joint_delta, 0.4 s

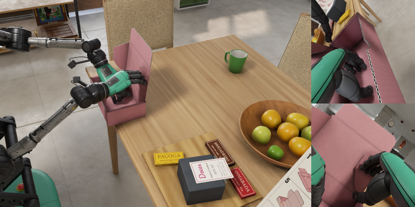R joints 11 -4 -12 116 -1 -35 -4, 596 -79 882, 69 15 -71, 69 15 71, 53, tips 14 13 125, 21 81 126, 4 80 125, -13 80 122, -28 82 109. L joints 54 28 -52 90 67 -63 -44, 544 23 773, 18 1 -98, -14 99 -2, 43, tips 15 -18 124, 21 -75 125, 4 -76 125, -13 -76 122, -28 -79 110. Torso joints 199. Base. Camera 254 -929 1591, 35 67 -65, 90 -43 3

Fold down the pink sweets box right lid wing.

R511686498523757506450501t500500500i500501500r500500500l500500500 L500495493489492499500505t500500500i501491501m500501500r500500500l500500500 B500500500
